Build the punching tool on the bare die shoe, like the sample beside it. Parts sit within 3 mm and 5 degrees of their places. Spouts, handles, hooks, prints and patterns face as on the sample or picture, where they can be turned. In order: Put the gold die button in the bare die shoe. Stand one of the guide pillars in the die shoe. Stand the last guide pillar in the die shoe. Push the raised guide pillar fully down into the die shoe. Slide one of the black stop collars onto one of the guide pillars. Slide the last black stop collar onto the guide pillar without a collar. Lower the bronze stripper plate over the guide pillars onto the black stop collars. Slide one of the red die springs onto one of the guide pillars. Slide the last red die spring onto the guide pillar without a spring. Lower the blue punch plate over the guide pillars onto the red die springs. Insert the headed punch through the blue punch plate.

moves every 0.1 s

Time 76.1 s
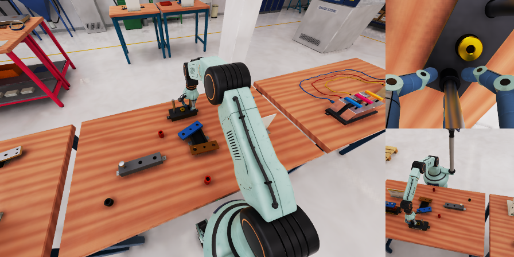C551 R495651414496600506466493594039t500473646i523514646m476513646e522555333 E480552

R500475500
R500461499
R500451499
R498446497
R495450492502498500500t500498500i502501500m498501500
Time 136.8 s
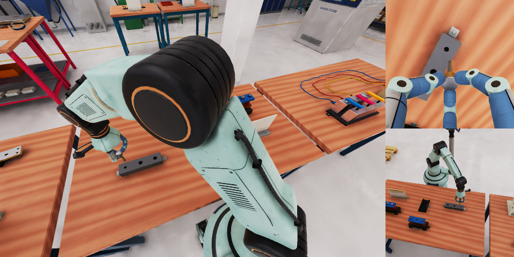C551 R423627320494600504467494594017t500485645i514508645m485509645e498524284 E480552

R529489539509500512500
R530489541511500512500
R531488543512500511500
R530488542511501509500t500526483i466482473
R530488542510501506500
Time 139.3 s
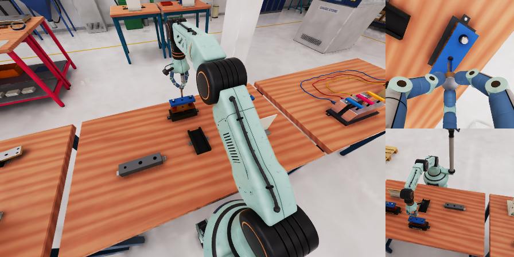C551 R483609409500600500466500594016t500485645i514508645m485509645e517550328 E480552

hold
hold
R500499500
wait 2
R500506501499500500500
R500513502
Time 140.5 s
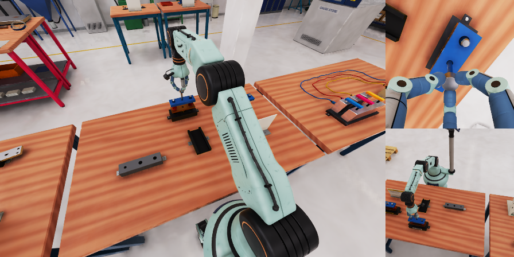C551 R483616410500600499466501594016t500485645i514508645m485509645e516552330 E480552

R500525500
R499529501
R499530501t500526483i467481473m534480472
R499530500
R499529500
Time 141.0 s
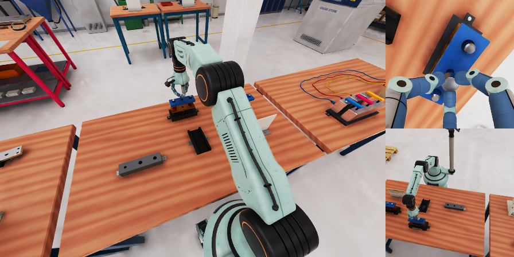C551 R483625410500600500466500594016t500485645i514508644m485509645e516553330 E480552

R499528500
R499525500
R499518500
hold
hold
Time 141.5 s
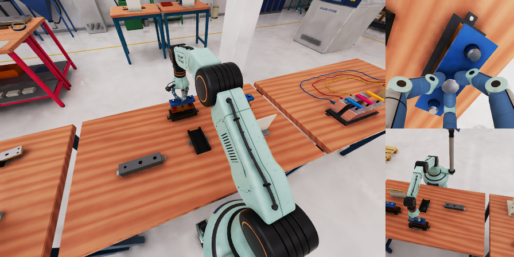C551 R483631410500600500466500594016t500485644i514507644m485509645e515554331 E480552

R499508500
R499502500t500520489i474485482m527484482
R499501500t500507497i490494495m510494495
R500501500t500499500i501500500m499500500
R500501500t500497500i502502500m498501500
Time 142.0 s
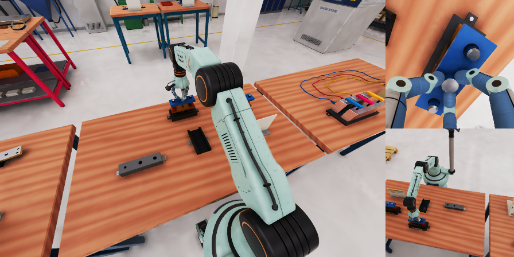C551 R483631409500600499466501594020t500483645i516508645m483510646e516554330 E480552

R500499500t500496500i504502500m497502500
R500490500t500493500i506504500m495503500
R500478498t500493501i506504501m495503501
R503467492503500501500
R507463484507500503500i502502501
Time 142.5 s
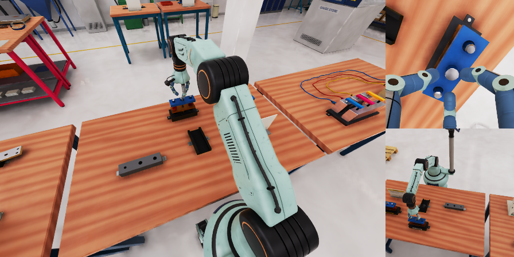C551 R484620407499600502466497594035t500475646i522512646m478513646e517549327 E480552

R511468473511501504500t500499501
R515478464514501505500
R515484462514500506500
R515486463513500506500
R512491471511500504500
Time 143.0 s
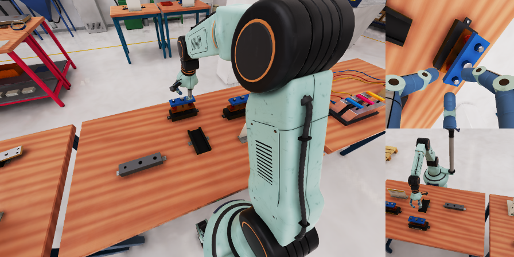C551 R490609391489596526468472591036t500474647i523513646m477513647e528519299 E480552

R508495481507500502500
R504498490503500501500
hold
hold
hold
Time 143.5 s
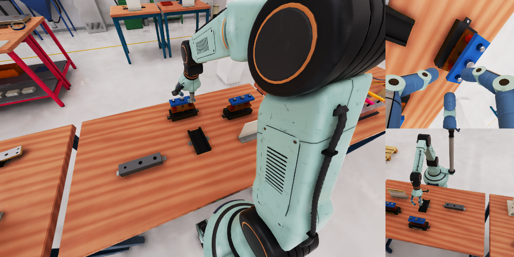C551 R492607386487594533469465588036t500474647i523513646m477513647e531514291 E480552

hold
R500500500
hold
hold
hold
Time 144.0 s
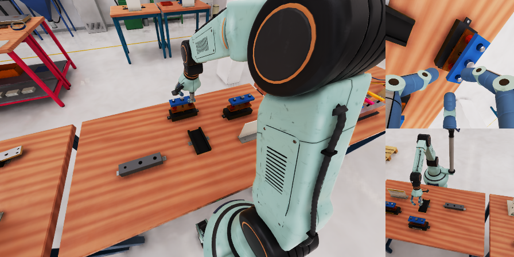C551 R492607386487594532469465588036t500474647i523513646m477513647e531514291 E480552

hold
hold
hold
hold
hold
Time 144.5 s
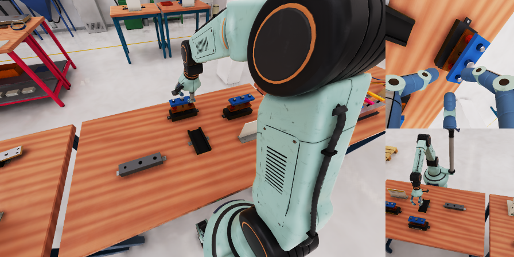C551 R492607386487594532469465588036t500474647i523513646m477513647e531514291 E480552

done
